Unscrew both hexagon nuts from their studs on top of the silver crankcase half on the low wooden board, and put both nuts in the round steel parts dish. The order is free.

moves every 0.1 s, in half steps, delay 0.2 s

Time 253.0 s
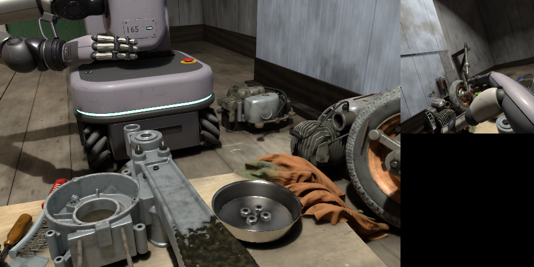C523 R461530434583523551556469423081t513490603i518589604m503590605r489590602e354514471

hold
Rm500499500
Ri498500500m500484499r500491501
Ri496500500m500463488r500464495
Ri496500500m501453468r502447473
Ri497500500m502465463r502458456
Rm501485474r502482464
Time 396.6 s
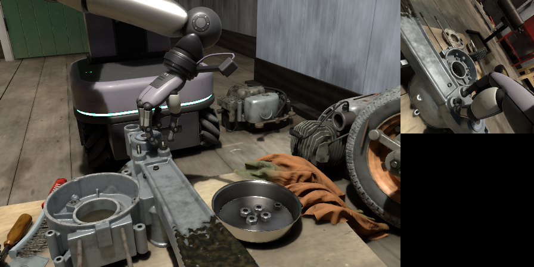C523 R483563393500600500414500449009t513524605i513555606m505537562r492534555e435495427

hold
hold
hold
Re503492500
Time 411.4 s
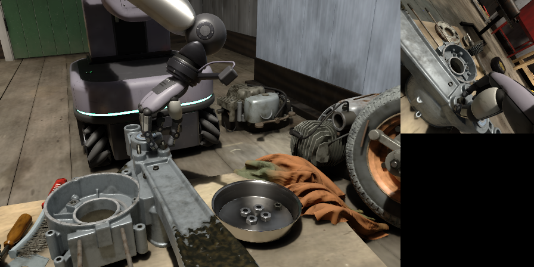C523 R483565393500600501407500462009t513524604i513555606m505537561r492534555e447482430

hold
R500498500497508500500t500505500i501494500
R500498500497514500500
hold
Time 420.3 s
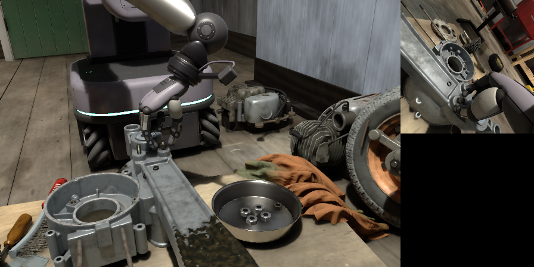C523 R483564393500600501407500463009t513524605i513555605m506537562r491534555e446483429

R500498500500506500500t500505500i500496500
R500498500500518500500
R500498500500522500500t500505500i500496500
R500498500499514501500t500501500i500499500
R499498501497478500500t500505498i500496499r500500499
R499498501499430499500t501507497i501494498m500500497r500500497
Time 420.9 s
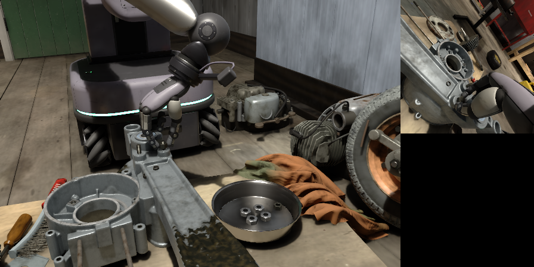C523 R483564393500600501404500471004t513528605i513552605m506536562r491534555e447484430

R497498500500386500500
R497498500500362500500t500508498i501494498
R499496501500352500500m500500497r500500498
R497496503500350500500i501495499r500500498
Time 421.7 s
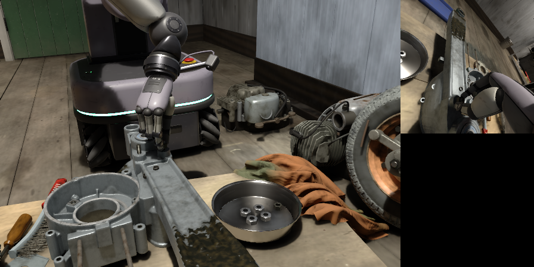C523 R483564393500600500492500400003t513528605i514550605m506537556r491534551e428468427

R499498499500348500500
R500498497499348499500
R500498497499348499500
R500496497499346499500
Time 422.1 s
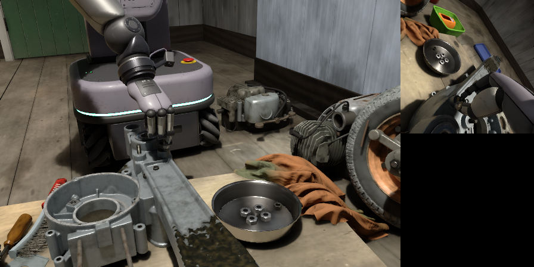C523 R483564393500600501568500426003t513528604i514550605m506537555r491535549e419464427

R500496497499346501500e550536493
R500498497499348501500
R500498497499368501500
R500498500500404500500
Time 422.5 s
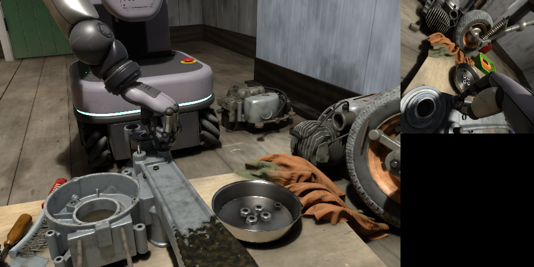C523 R483564393501600500600499491003t513528605i514550605m506537555r491535549e422466426

R500496500500466500500t500503499i500497499
R500498500500540500500t500499500i500499500
R499498501500600500500t500498500i500501500
R499498501500636500500t500497500i500502500
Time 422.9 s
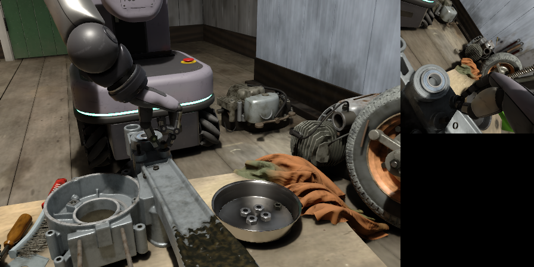C523 R483564393500600500588500548002t514529604i513551605m506537555r491535549e430474426

R497498503500648500500
R497496503500652500500
R497498503500652500500e467490501
R497498503500650503500
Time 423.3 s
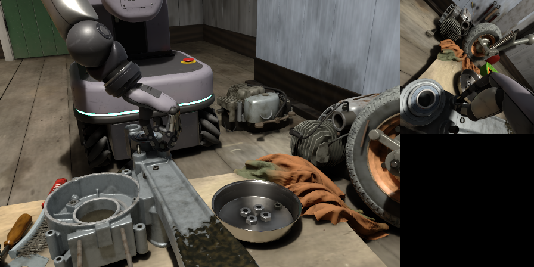C523 R483564393501600500598500478008t513525605i513553605m506537555r491535549e421465427

R496498501500650503500t500499500m500500502r500500502e514520494
R496498501500650503500r500499503
R499498501499652501500m500501503r500499503
R499498501499652501500m500500502r500499503
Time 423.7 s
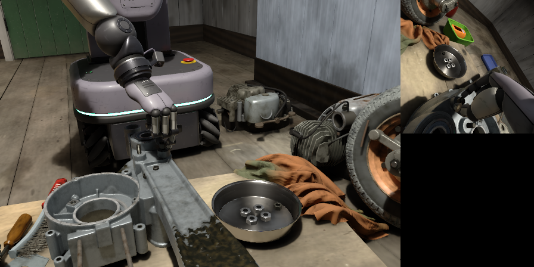C523 R483564393501600501550500413008t513525605i513553605m506537556r491535550e421466426

R499498501499652501500t499500500i499501500r500500503
R499498501500650503500m500500502
R500498503500650503500r500500502
R500498503500650503500
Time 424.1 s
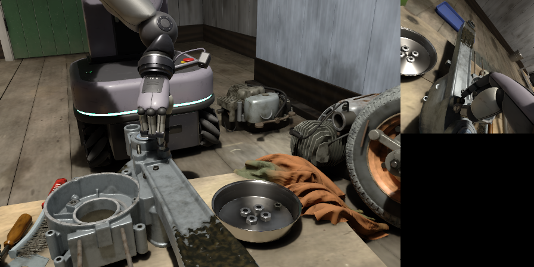C523 R483564393501600500469501405009t513524605i513554605m506537558r491534554e435472427

R500500503500626503500m499500502
R500500503501582501500
R500498503m500500502
hold
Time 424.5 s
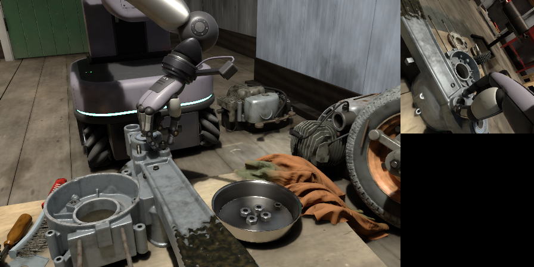C523 R483564393500600500411500454009t513524605i513555605m505537560r491534555e445482429

Rm500500501
hold
R500500500499502501500t500504500i500496500
R500500500499514501500t500505500i501495500
R500500500499526501500t500505500i501495500
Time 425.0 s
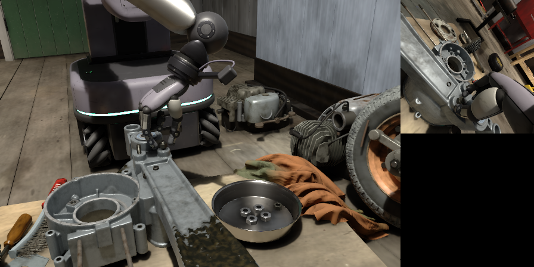C523 R483564393500600501407500464009t513524605i513555605m505537562r491534555e446482429

Rt500503499i500497499
R500498503500504500500t501507498i501494498m500500498r500500498
R499498501499456499500m500500497
R497498503499408499500t501508498i501494498r500500497
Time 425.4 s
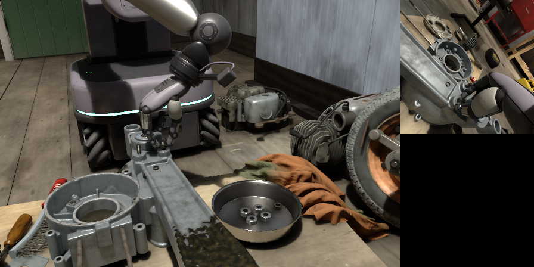C523 R483564393500600500404500474004t512527605i513551605m505537562r491534555e448484430

R497498503500372500500m500500497e434436481
R497498503500356500500r500500498
R499498501501350501500m500500497r500500498
R497498500500348500500
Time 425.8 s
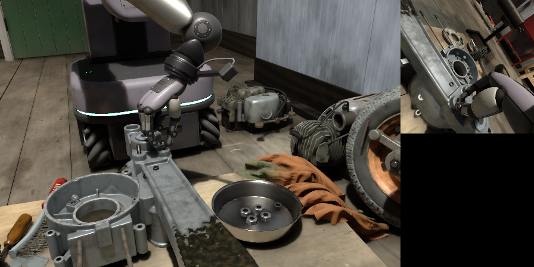C523 R483564393500600500426500433003t513528605i513550605m505537558r491534552e440476428

R497498500500348500500m500500497r500500498
R497498500500348500500
R499498499500348500500e415474499
R499498499500346500500r500501499
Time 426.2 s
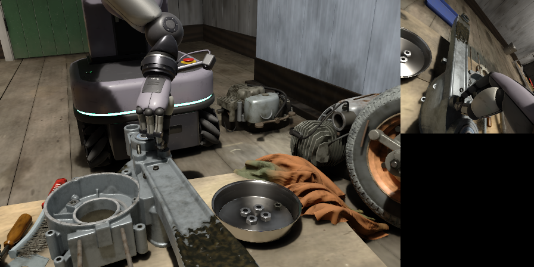C523 R483564393500600500499500400003t514528605i513550605m505537555r491534550e426468426

R499498499500346500500
R500498497499346499500
R500498497499348499500
R500496497499348499500
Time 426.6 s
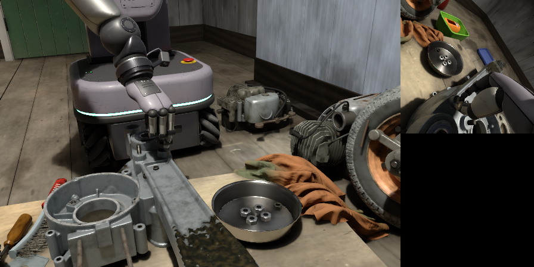C523 R483564393500600501574500432003t514528605i513550605m505537554r491535549e419464427

R500498497499348501500e558542494
R500498497499352501500
R500498500499382501500
R500498500500426500500t499505498i501495499r500501499
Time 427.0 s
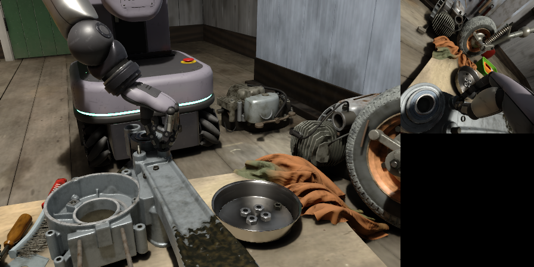C523 R483564393501600500600499509003t514528605i513550605m505537554r491535549e426469426

R499498501500502500500t499501500i500498500r500501500
R500498500500570500500t500499500i500500499r500499500
R499498501500620500500t500497500i500501499r500499501
R499498501500642500500t500497500i500502500
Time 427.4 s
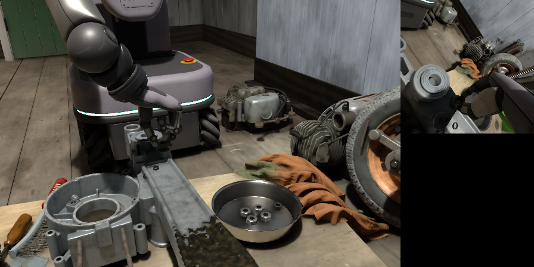C523 R483564393500600500591500542003t514528605i513551605m505537554r491536548e429472426

R497496503500650500500i500502500
R497496503500652500500
R496498501501652501500t501500500i500499500e467506498
R496498501500652503500t500499500i499500500m500500502r500500501
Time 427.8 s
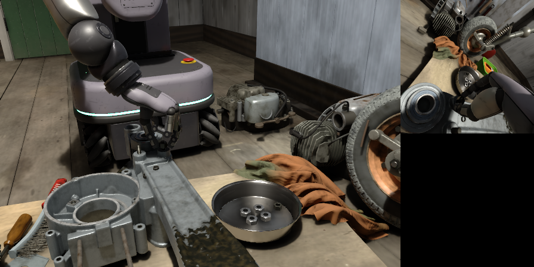C523 R483564393501600500595499468008t514524605i513553605m505537554r491535549e420464427

R496500501500652503500i500501500r500499504
R497498503500650503500t499499500i500501500m500500506r500499505
R499498501499650501500t499500500e578532499
R499498501497650503500m500500504r500500502
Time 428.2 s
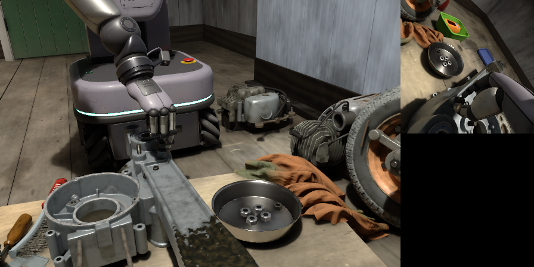C523 R483564393501600501540501408009t514524605i513554605m505537556r491534552e422467426

R500498500497652503500r500500501
R499498501500652503500m500500502r500500501
R500498503500652503500
R500498503501642501500
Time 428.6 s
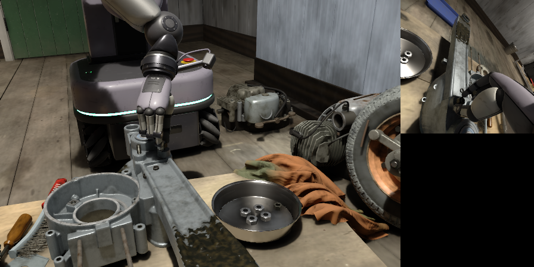C523 R483564393501600500459500409009t513524605i513554605m505536561r491534555e436474427

R500500506501604501500
hold
hold
R500498500499506501500
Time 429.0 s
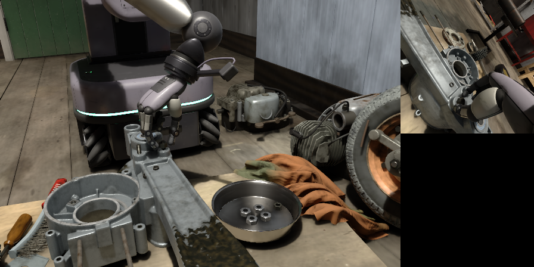C523 R483564393500600501409501458009t513524605i513554605m505536562r491534555e445483429

hold
hold
hold
R500498500500508500500t500506500i500497501
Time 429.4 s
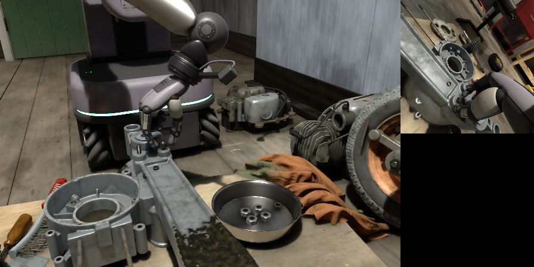C523 R483564393500600500407500464009t513524605i513554605m505536562r491534555e446483429

R500498500500514500500
Ri500495500
R499498501500498500500t500503499i500496499
R497498503500454500500t501507497i501493497m500500498r500500498
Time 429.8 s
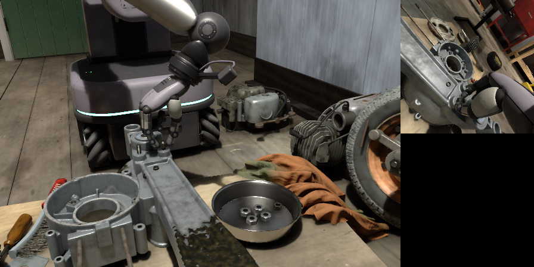C523 R483564393500600500405500469004t513527605i513552606m505537562r491534555e446484429

R497498503499408499500m500500497
R499498501499372499500t500509498i501493498r500500497
R499498501500356500500m500500497
R497498500500352500500r500500498e414444486
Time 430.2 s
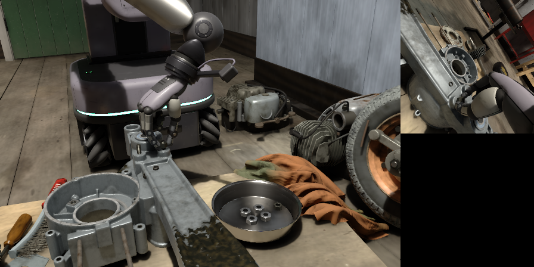C523 R483564393500600500423500436003t514528604i513550605m505537560r491534553e441478428

R497498500501350501500m500500497r500500498
R497498500500350500500
R497498500500350500500m500500497r500501498
R497498500500350500500
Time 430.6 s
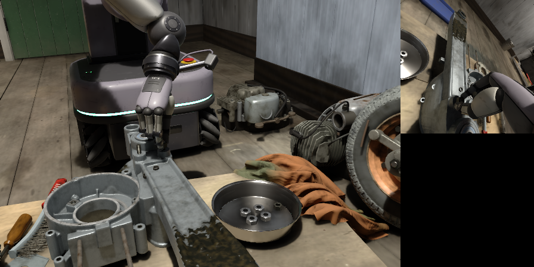C523 R483564393500600500494500400003t514528605i513549605m506537557r491534550e428470426

R499498499500350500500
R499498499500350500500
R499498496499350499500t499508497m500501499r500501499
R499498496499348499500
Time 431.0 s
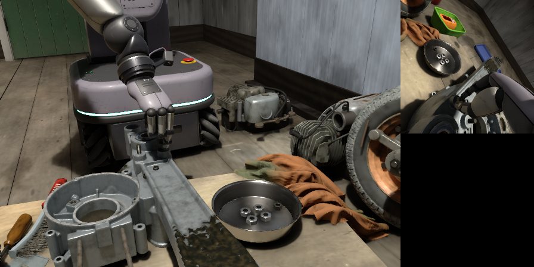C523 R483564393500600501569500427002t514529605i513550605m506537555r491535549e419465427

R500498497499348499500e552522496
R500498497499350501500
R501498499499356501500
R501498499500386500500
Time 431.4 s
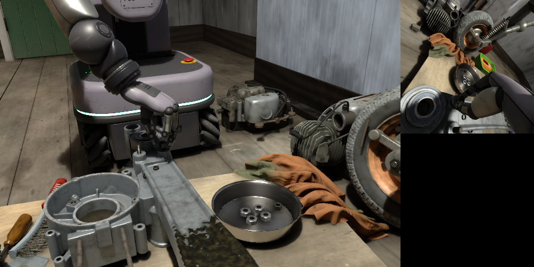C523 R483564393501600500600499502003t514529604i513550605m506538554r491536548e425466427

R500498500500430500500t499506498i501494498
R500498500500506500500t499502500i500498500
R499498501500574500500t500499500i500501500
R499498501500622500500t500498500i500502500
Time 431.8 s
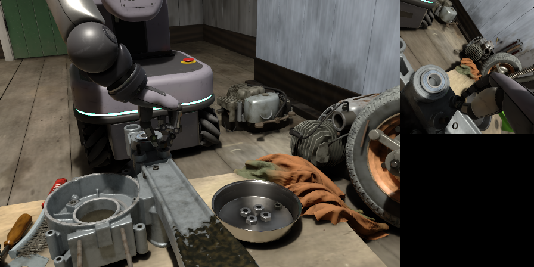C523 R483564393500600500588500547003t514529604i513551606m506538554r491536548e431473426

R499498501500644500500t500496500i500503500
R499496501500650500500
R497498503501652501500
R497498503501652501500e459514495
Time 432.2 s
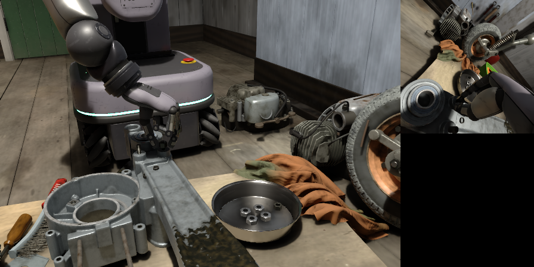C523 R483564393501600500598499478009t513524605i513554606m506538554r491536548e422465427

R496498501500650503500m500500502r500499502
R496498501500650503500m500499503r500499504
R496498501499650501500r500499505e554530495
R499498501499652501500t499500500m500498504r500499504
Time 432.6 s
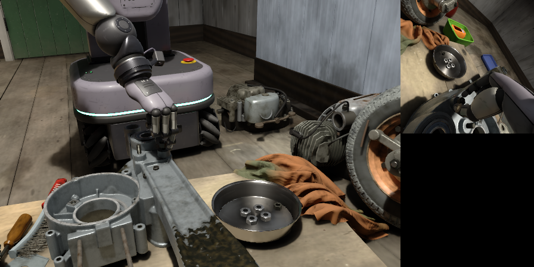C523 R483564393501600501550501413009t513524605i513555606m506537555r491535550e419467426

R499498501497652503500m500499504r500499503
R500498500499652504500m500499503
R500498503500650503500m500500502r500500501
R500498503499650501500m500500502
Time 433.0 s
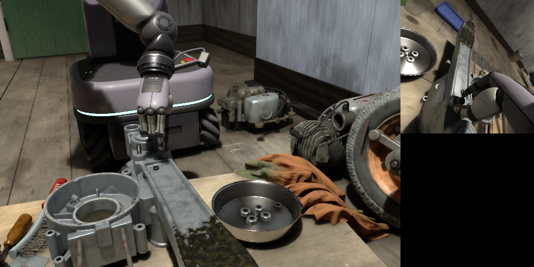C523 R483564393501600500469501405008t513524605i513555606m506536560r492533555e432473426

R500498503499642501500
R500498503500604503500m500501501
R500498503501560501500
Rm499501501
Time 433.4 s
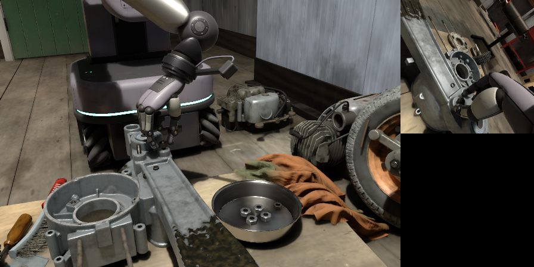C523 R483564393500600500411500454009t513524605i513555606m506536562r491534555e444482428

hold
hold
hold
R500500500499508499500t500506500i500494500
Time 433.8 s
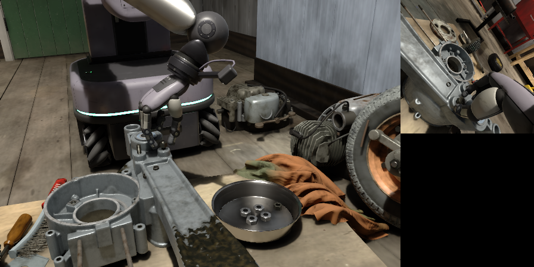C523 R483564393500600501407500464009t513524605i513555606m505537562r491534555e445483429

R500500500499514499500
Rt500503500i500496499
R499498501500498500500t500506498i501493497m500500498r500500499
R499498504499454501500t501506498m500500497r500500497
R497498503499408501500t501507498e453460484
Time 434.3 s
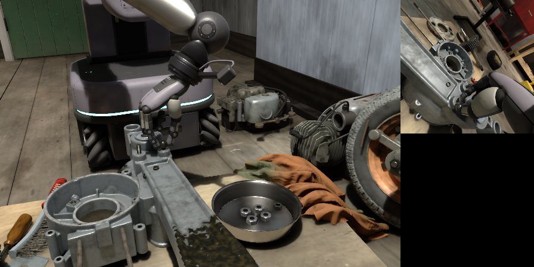C523 R483564393501600500405501469004t512527605i513551606m505537562r491534555e446484429

R499498501500372500500t501507498i501494498m500500497
R499498501500356500500r500500498
R499496501500352500500t499507498m500500497r500500498
R499496501500350500500
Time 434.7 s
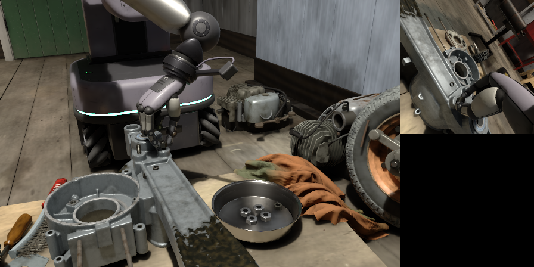C523 R483564393500600500429500429003t514527605i513549605m505537559r491534552e437477427

R497496500500350500500m500500497r500501498
R497498500500348500500
R497498500500348500500e418474502
R499498499500348500500
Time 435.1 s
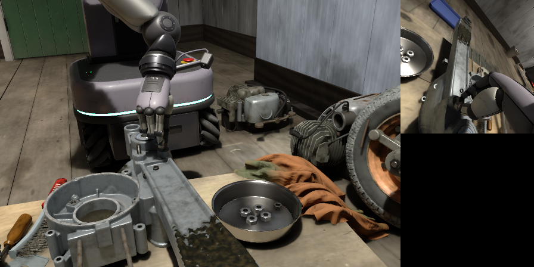C523 R483564393500600500504500400003t514527605i513549605m505537556r491534550e423469426

R499498499500350500500m500500499r500501499
R500498497499350499500
R500496497499350499500
R500496497499350499500
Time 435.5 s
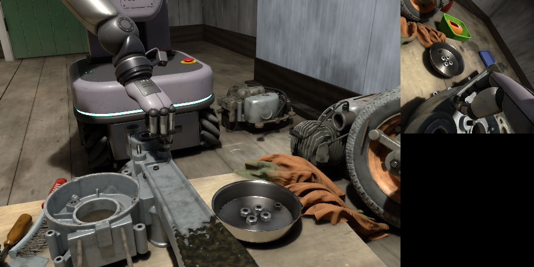C523 R483564393500600501576501435003t514528604i513550605m505537555r491535549e419465427

R500496497499348501500
R500496497499354501500
R499498499500386503500
R499498499501430501500t499505498i501495499
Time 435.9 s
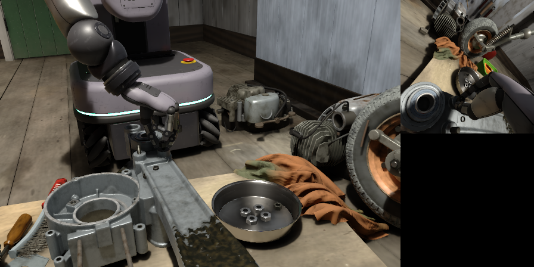C523 R483564393501600500599499512003t514528605i513550605m505537554r491536548e428469426

R500498500500506500500t499501500i500498500e504494501
R500496500500574500500t500498500i500500499
R499496501500622500500t500497500i500501499
R497498500500644500500t500497500i500503500
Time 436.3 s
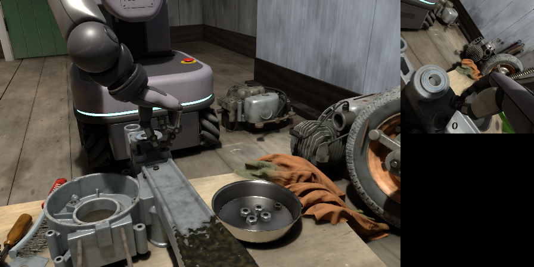C523 R483564393500600500590500543004t513528604i513551606m505537554r491536548e431471426

R497498503500650500500i500502500
R497498503500652500500
R496498504500650503500
R496498504500650503500
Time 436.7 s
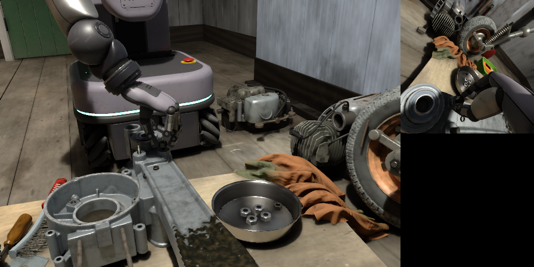C523 R483564393501600500595499468009t513524605i513553605m505537554r491536548e420464427

R496496501500650503500m500499502r500499503e516540490
R497498500499652501500m500499504r500499504
R497498500499652501500i500501500r500499505
R499498501497652503500r500499504
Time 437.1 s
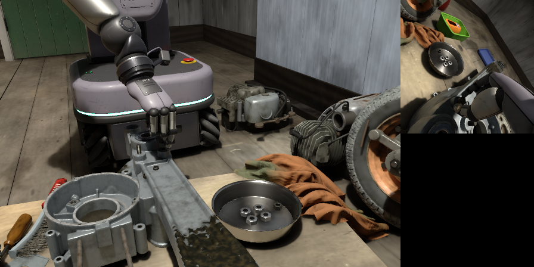C523 R483564393501600501541501409008t513524605i513554605m505536555r491535550e419470426

R500498500497652503500t499500500m500500502
R501498501499652501500r500500502
R501498501499650501500m500500502r500500501
R500498503501642501500m500500502
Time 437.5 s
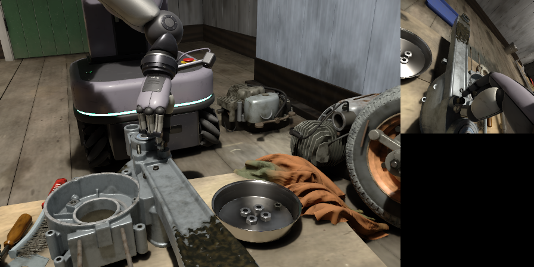C523 R483564393501600500459500409009t513524605i513555605m505536559r492534554e434476426

R499498504501604501500m500500502
Rm500500502
Ri499500500
R500498500499506501500m500501501
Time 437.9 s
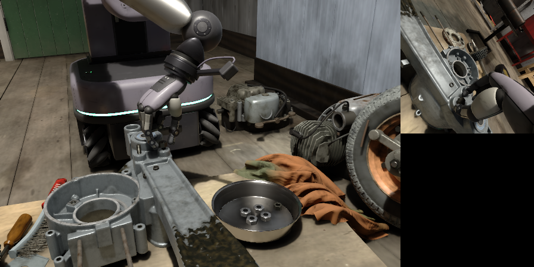C523 R483564393500600500409501458009t512524605i513555605m505536561r492534555e444484428

hold
hold
hold
R500500500500504500500t500505500i500496500
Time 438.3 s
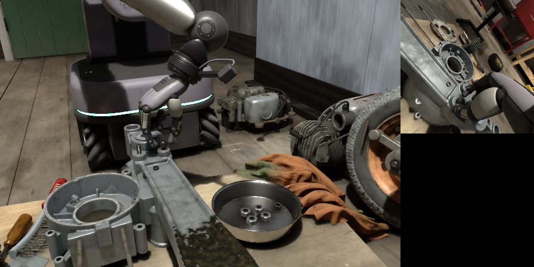C523 R483564393500600500407500464009t512524605i513555605m505536562r492534555e444484429

R500500500500508500500
Rt500505500i500496500
R499498501500494500500t500502500i500499500
R499498501500452500500t501506498i501496498m500500499r500500499
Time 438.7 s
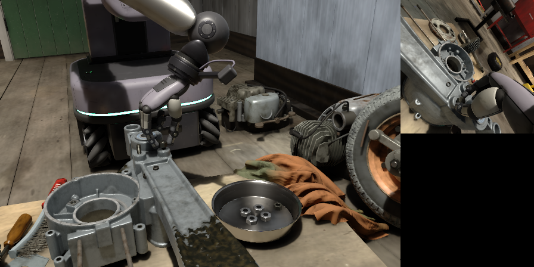C523 R483564393500600500406500466004t512527605i513552605m505537562r492534555e445485429

R497498503500408500500t501507498i501494498m500500497r500500497
R497498503500374500500t501508497i501493498e431446481
R499496501500358500500i501494499m500500497
R497498500500352500500m500500497r500500498
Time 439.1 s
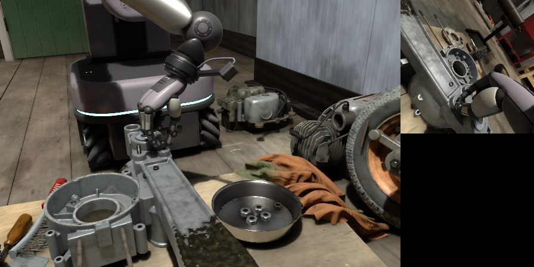C523 R483564393500600500425500434003t513528605i513550605m505537560r492534553e439480427

R497498500500350500500t499508498r500500498
R497498500500350500500m500500497r500500498
R497498500500352500500
R497498500500352500500m500500498r500501498e419474503
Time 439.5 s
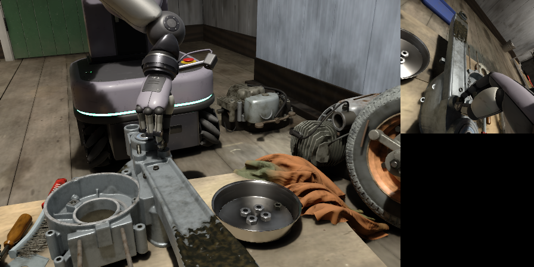C523 R483564393500600500496500400003t514527605i514549605m505537557r492534551e426472425

R499498499500350500500
R499498499500350500500
R500498497499350499500
R501496496499350499500
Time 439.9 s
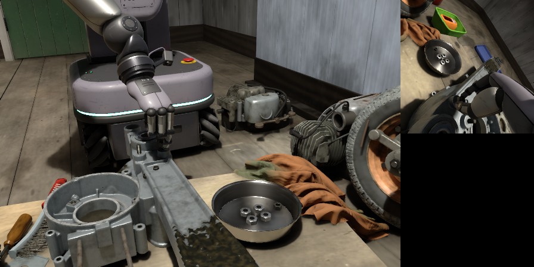C523 R483564393500600501570501428003t514529604i513551605m505537555r492535549e417466426

R501496496499350499500
R501496496500350500500
R501498499501356501500
R500498500500386503500
